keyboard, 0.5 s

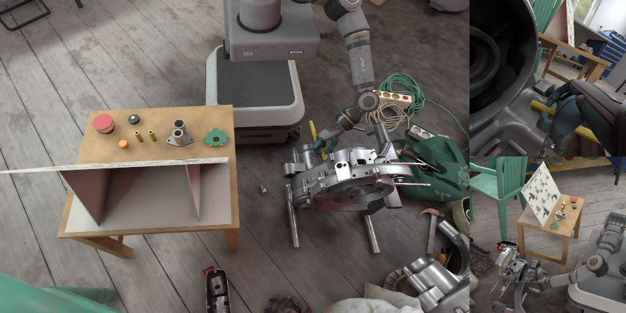R 285 800 446, -12 88 -46, -97 -21 -13, 1, tips 15 29 90, 16 47 92, 6 38 52. Base. Camera 1099, -1 88 48, 100 1 0

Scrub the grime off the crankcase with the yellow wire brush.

> d2 r2 s10 x1
